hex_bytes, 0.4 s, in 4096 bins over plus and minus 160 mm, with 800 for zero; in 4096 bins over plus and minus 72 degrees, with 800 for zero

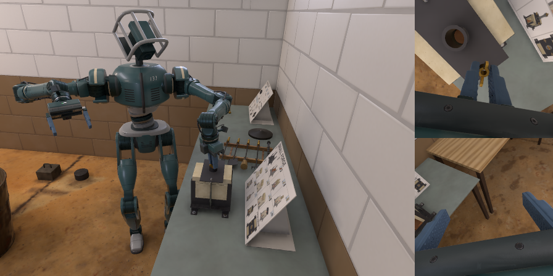R -496 412 901, 49 54 -68, -81 0 -59, 110. L 41 586 946, 14 99 7, 53 -1 -85, 15. Base. Camera 826, 1 44 90, 100 -2 0

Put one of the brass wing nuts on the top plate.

8008008008008008000007858238E081B7566DEFF9800800800
